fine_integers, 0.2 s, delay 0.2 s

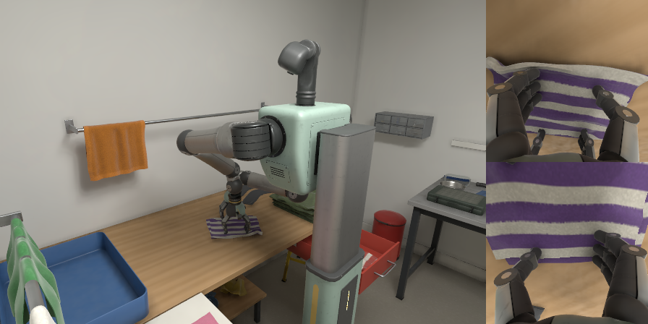R 538 -93 807, -2 5 -100, 55 84 3, 84, tips 0 -52 145, 23 50 147, 0 50 147, -23 50 147. L 419 -15 806, 0 -5 -100, 54 84 -4, 84, tips 0 51 146, 23 -51 147, 0 -51 147, -23 -50 147. Base. Camera -526 832 1550, 69 -65 -30, -68 -73 1
53810,-9313,80655,-8887,-29783,-621,8400,0,-5161,14529,2303,5004,14695,0,5009,14665,-2303,5024,14685,41929,-1455,80579,8863,29979,-672,8420,0,5132,14555,2303,-5061,14702,0,-5057,14695,-2303,-5010,14682,0,0,0

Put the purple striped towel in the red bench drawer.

53749,-9317,79678,-8884,-29795,-644,8427,0,-5168,14520,2303,4975,14686,0,5001,14659,-2303,4995,14677,41896,-1527,79591,8857,29971,-678,8486,0,5171,14551,2303,-5099,14700,0,-5095,14692,-2303,-5006,14676,2,1,-1
